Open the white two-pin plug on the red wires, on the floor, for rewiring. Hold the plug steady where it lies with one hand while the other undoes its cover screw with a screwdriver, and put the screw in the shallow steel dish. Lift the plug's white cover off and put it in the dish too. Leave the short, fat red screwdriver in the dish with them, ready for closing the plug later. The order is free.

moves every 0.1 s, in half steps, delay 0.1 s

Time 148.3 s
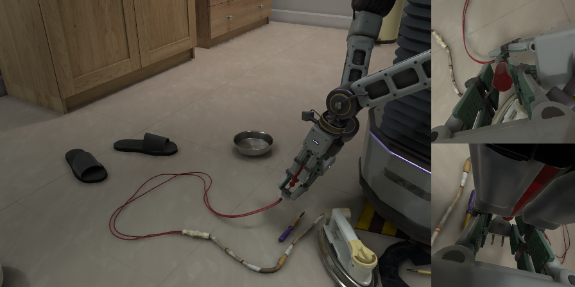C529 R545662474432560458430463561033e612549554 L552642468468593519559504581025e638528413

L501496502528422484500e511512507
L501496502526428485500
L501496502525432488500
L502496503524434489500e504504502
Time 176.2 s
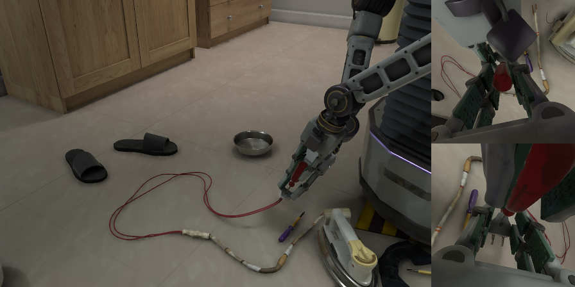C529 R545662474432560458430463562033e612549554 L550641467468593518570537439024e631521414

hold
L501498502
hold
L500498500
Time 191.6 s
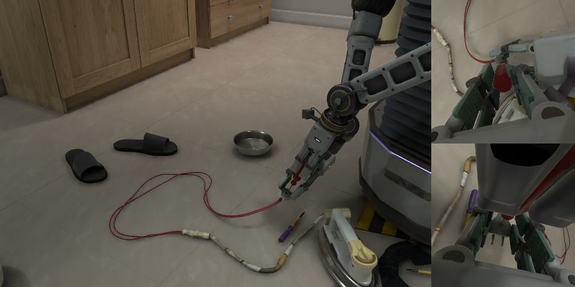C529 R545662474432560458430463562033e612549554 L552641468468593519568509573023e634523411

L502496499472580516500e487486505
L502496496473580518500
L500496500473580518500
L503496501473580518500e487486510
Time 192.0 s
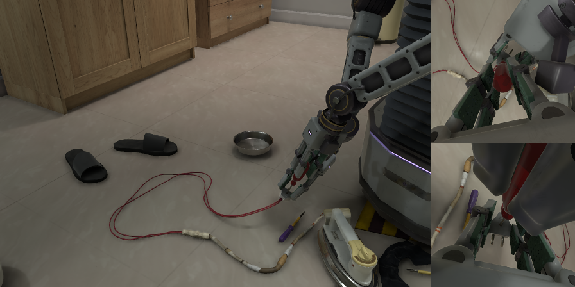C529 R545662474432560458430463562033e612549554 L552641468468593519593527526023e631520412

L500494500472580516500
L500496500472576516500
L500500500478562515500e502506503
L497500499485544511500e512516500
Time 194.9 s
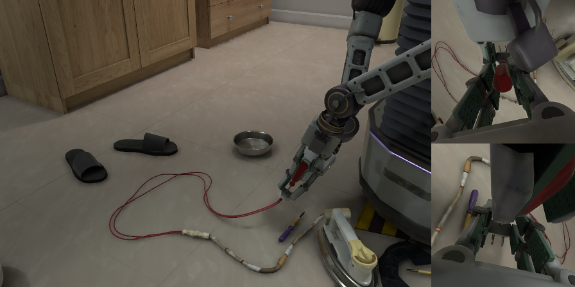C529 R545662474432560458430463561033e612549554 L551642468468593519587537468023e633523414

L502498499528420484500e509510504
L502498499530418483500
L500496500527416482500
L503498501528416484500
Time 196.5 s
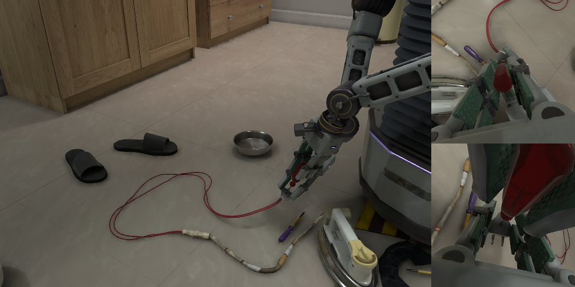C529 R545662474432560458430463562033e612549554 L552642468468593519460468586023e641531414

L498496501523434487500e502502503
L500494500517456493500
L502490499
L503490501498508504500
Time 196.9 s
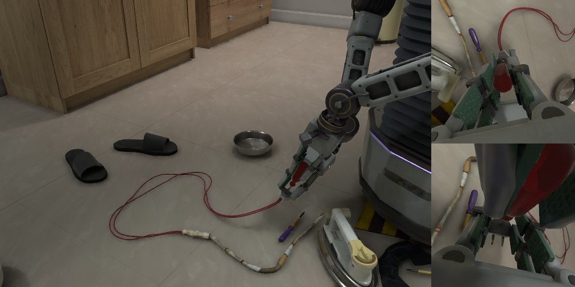C529 R545662474432560458430463562033e612549554 L551642468468593519425463555023e641531415

L503492498491528508500
L503494498484552512500
L502494499474574515500
L500496500470584517500
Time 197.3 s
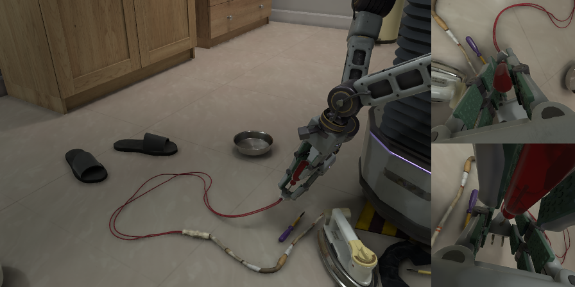C529 R545662474432560458430463562033e612549554 L552641468467593519446465576023e641531412

L501496502470584517500
L500496500472582516500
L502496499472582516500e482482501
L502498496471584519500
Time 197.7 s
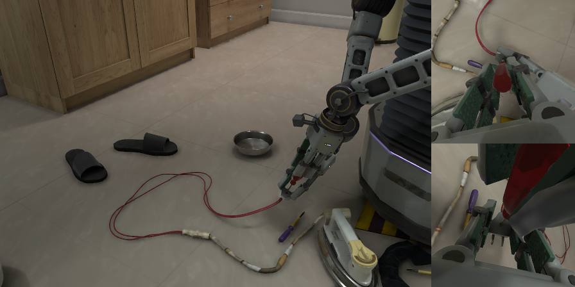C529 R545662474432560458430463562033e612549554 L552641468468593519506482598023e638528412

L502498499471584519500
L500496500472582516500e482482505
L500494500472582516500
L500494500470582517500
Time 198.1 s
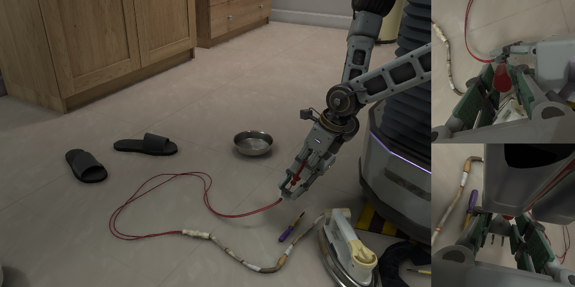C529 R545662474432560458430463562033e612549554 L551641468468593519563506577023e635524412

L502498499473580518500
L502496499473580518500e487486505
L502496499473580518500
L498494501472580516500
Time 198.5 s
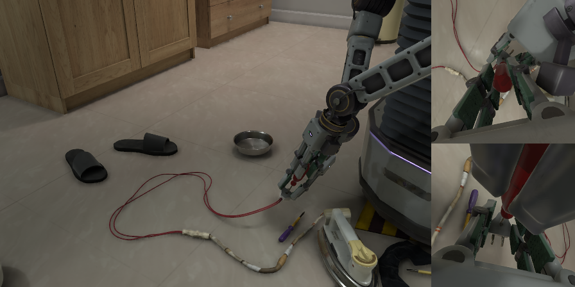C529 R545662474432560458430463562033e612549554 L552641468468593519593527524023e632521412

L500496500472580516500
L503496501473580518500e487486505
L502498499475576517500
L498498501479560512500e501504506
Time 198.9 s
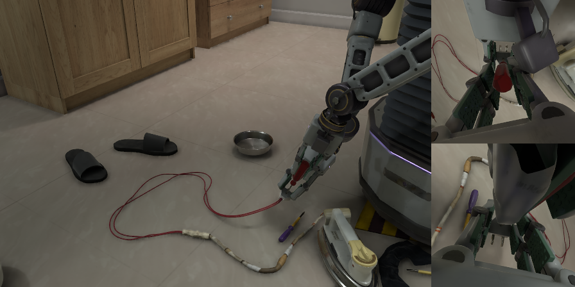C529 R545662474432560458430463562033e612549554 L551641468468593519585537462023e629518413

L498498501486540508500e513516502
L503500501492520507500
L500500500498506504500e511514503
L501498502
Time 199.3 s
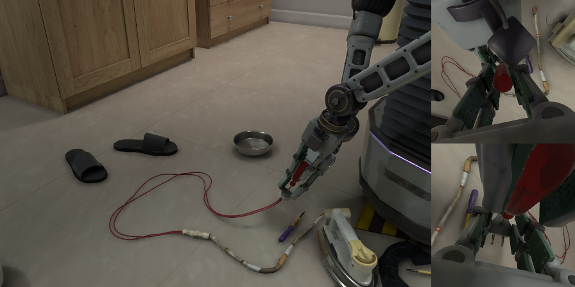C529 R545662474432560458430463562033e612549554 L551641468467593519570537439023e630519414

L503498501
L504498502
L504498502
L505498504
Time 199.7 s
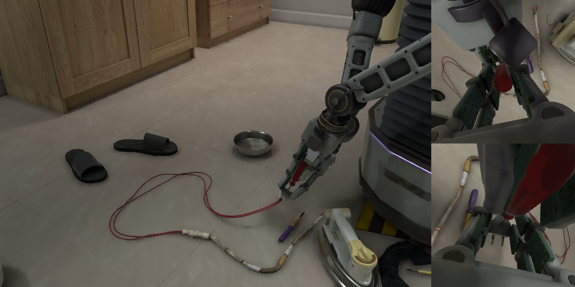C529 R545662474432560458430463562033e612549554 L551641468467593519570537439023e631521414

hold
hold
L502498499
L499498498
hold
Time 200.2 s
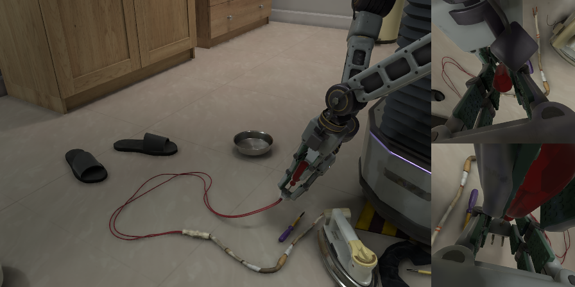C529 R545662474432560458430463562033e612549554 L551641469467593518570537439023e631521414

hold
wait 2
L502498499
hold
hold
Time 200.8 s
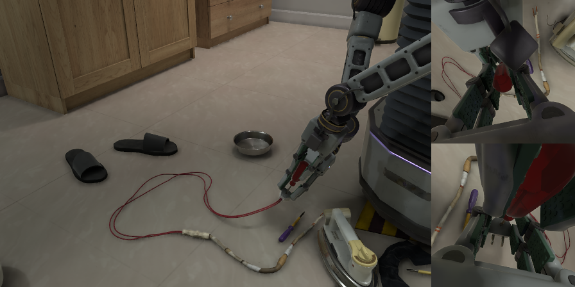C529 R545662474432560458430463562033e612549554 L551641468468593519570537439023e631521414

L503496501
hold
hold
L503496501
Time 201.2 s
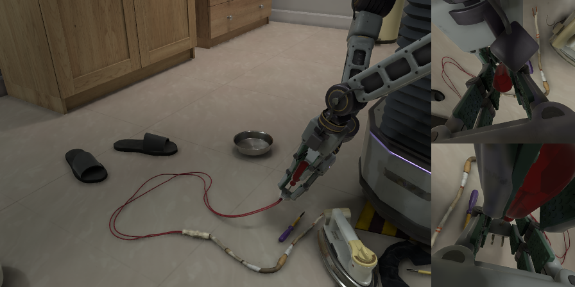C529 R545662474432560458430463562033e612549554 L551641468468593518570537439023e631521413

hold
hold
L502498499
L500498500
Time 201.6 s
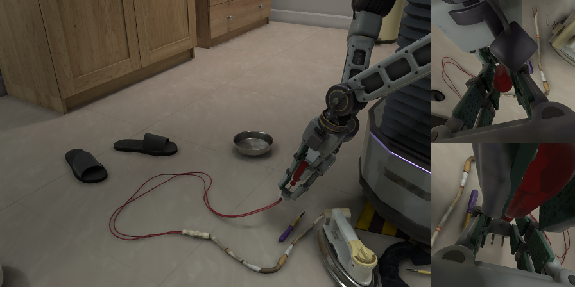C529 R545662474432560458430463562033e612549554 L551641468468593519570537439023e631521413

L500498500
hold
hold
L501496497512468493500
L501496497524434486500
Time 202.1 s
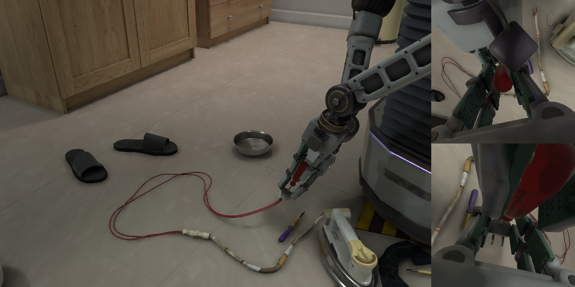C529 R545662474432560458430463562033e612549554 L551642469468593519570537439023e631521414

L502496499528422484500
L503498501528420484500e508512502
L501496502527420482500
L500496500527420482500
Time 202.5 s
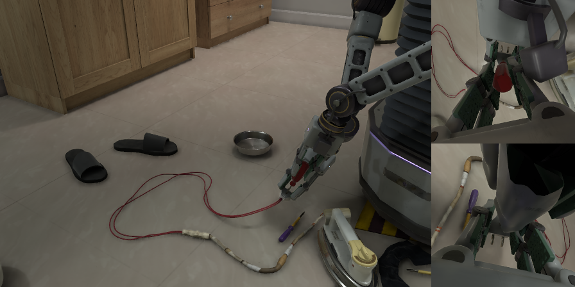C529 R545662474432560458430463561033e612549554 L551642468468593519592536483023e634523413

L502496499530418483500
L502496499530416483500
L501496502530416483500e512512505
L500496500530418483500
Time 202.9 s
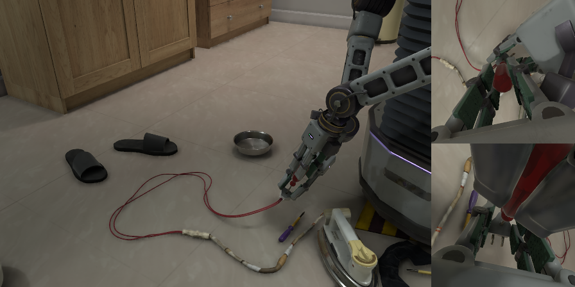C529 R545662474432560458430463561033e612549554 L551642468468593519583518553023e637527413

L500496500530418483500
L500496500530418483500
L501496502526422485500
L501496502524428486500e510510506
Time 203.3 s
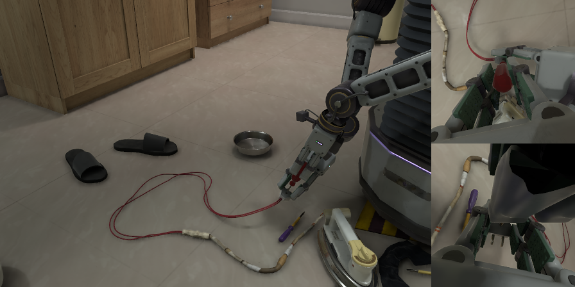C529 R545662474432560458430463562033e612549554 L551642469468593519536494593023e640530414

L500496500524432486500
L499496498524434486500e504504502
L501496502524434489500e500500500
L501496502524434489500e498498501
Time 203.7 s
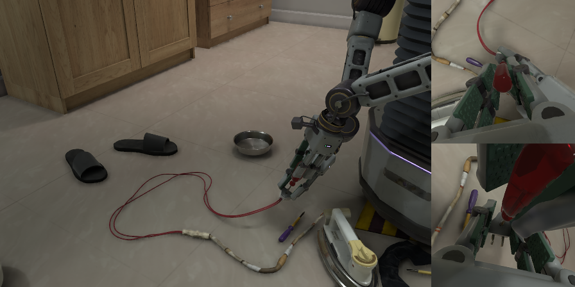C529 R545662474432560458430463562033e612549554 L551642469469593519484475596023e642532415

L499496498524434486500e498498501
L499496498524434486500e499500503
L500496500524436489500e500502500
L503492501515456494500
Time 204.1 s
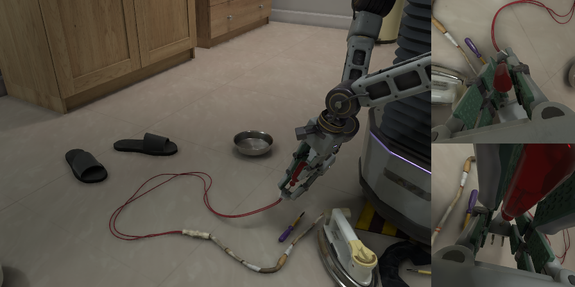C529 R545662474432560458430463562033e612549554 L551642468469593519438465570023e641531415

L503490501
L503490501498508504500
L503492498490528506500
L502494499483552510500
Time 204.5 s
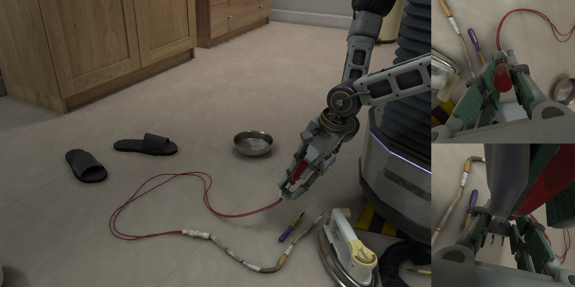C529 R546662474432560458430463562033e612549554 L552641469467593519427462557023e642531413

L500494500476574514500
L503496501470584517500
L503496501470584517500
L502496499473582518500e480482498
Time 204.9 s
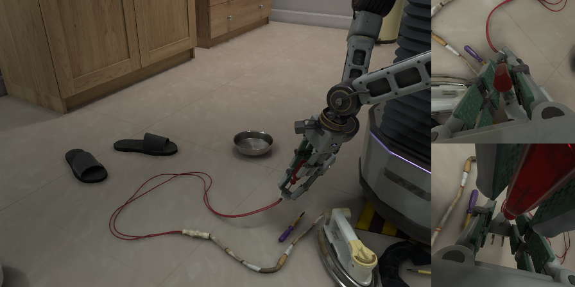C529 R545662474432560458430463562033e612549554 L552640468468593519468470590023e640529412

L502498499473582518500
L500496500470582517500
L503496501470582517500
L502496499470584517500e482482501
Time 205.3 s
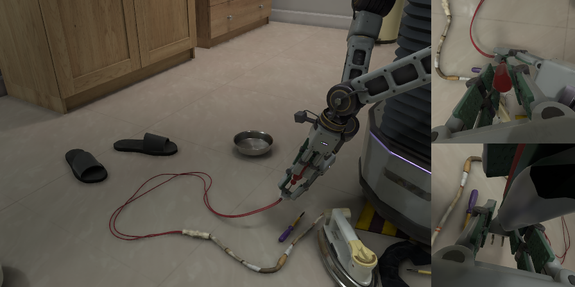C529 R545662474432560458430463562033e612549554 L552640468468593519529491595023e636525412

L502498499471584519500
L502496499473582518500
L500494500472582516500
L501496502470582517500e484482509
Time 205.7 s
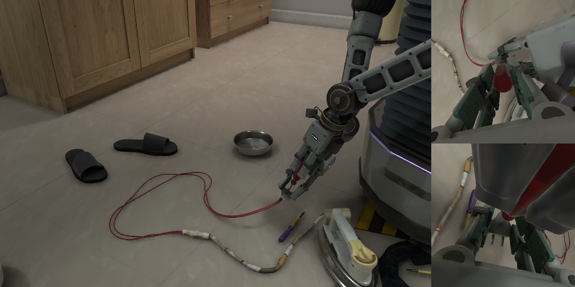C529 R545662474432560458430463562033e612549554 L552641468468593519579515559023e633522411

L503496501470582517500
L503496498473580518500
L501496497475580517500
L500496500472580516500e490488510
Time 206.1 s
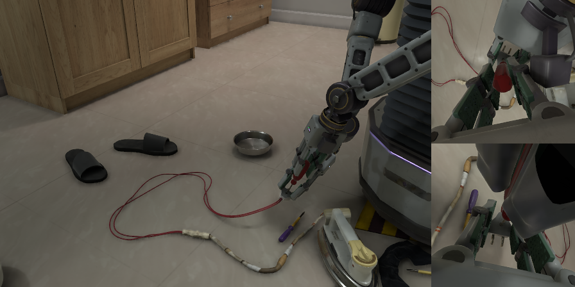C529 R545662474432560458430463562033e612549554 L552640468468593519594533499023e630519412

L500496500474574515500
L500498500480558514500e501504506
L499500498487540510500e512516500
L500502500
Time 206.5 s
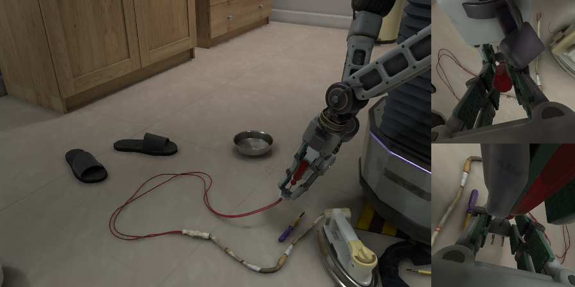C529 R545662474432560458430463562033e612549554 L551640468468593519578537450023e629517413

L498500501498504501500e510516506
L499498503e511514503
Le509510499
L504498500
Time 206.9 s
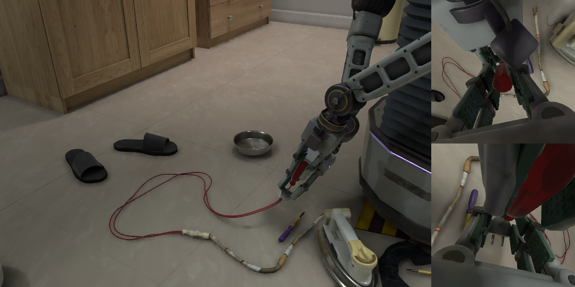C529 R545662474432560458430463562033e612549554 L551641468468593519570537439023e631520414

L504498502
L504496502
L505496504
L503496501
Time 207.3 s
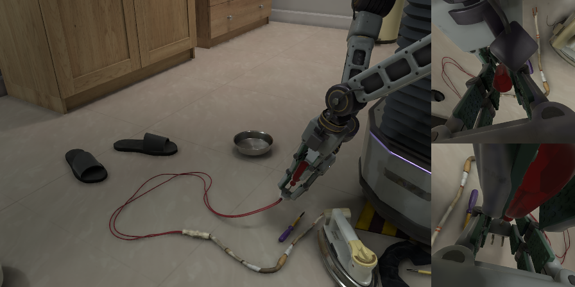C529 R545662474432560458430463562033e612549554 L551641469468593518570537439023e631521413

L500498500
hold
L499496498
hold
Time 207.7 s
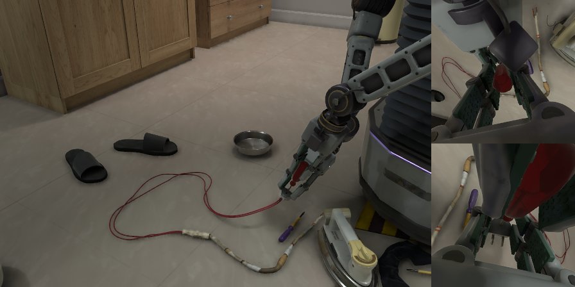C529 R545662474432560458430463562033e612549554 L551642469468593519570537439023e631521414

hold
hold
L502496499510468494500
L502496499523434487500
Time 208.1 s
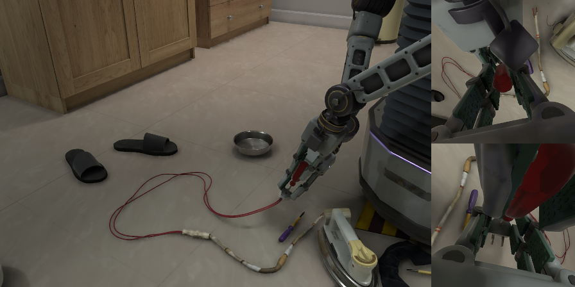C529 R545662474432560458430463562033e612549554 L551642468468593519571537439023e631521414

L502498499528420484500
L502498499530418483500
L502498499530418483500e511512503
L502496499530418483500
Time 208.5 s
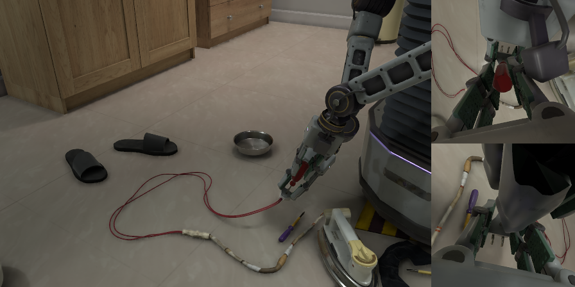C529 R545662474432560458430463561033e612549554 L551642468468593519594534492023e634524413

L500496500527418482500
L500496500529416481500
L503496501530416483500
L502496499530418483500e513512502
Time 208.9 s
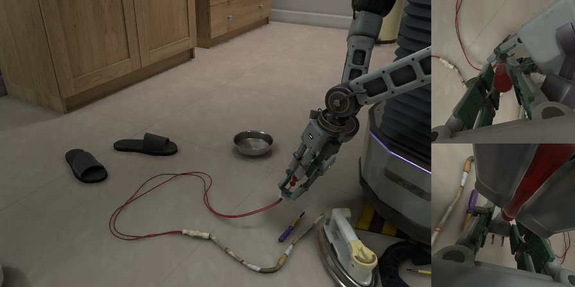C529 R545662474432560458430463562033e612549554 L551642468468593519586520547023e637527414

L500496500530418483500
L500496500530418483500
L503498501526422485500
L501496502524430486500e510510506
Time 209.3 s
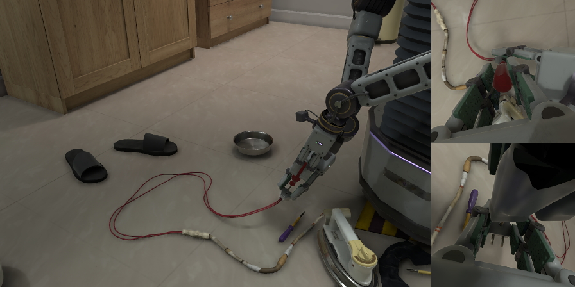C529 R545662474432560458430463561033e612549554 L551642468468593519535493593023e640530414

L500496500524434486500e502504503
L500496500524434486500e502502503
L501496502523432487500e499500503
L501496502523434487500e498498501
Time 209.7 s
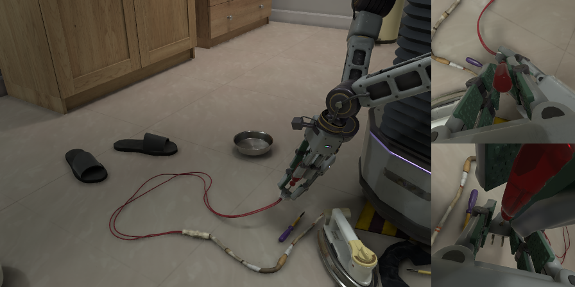C529 R545662474432560458430463562033e612549554 L551642468468593519483474595023e642532415

L501496502524434489500e497500499
L500496500525434488500
L500494500523436487500e502502503
L500492500516458491500
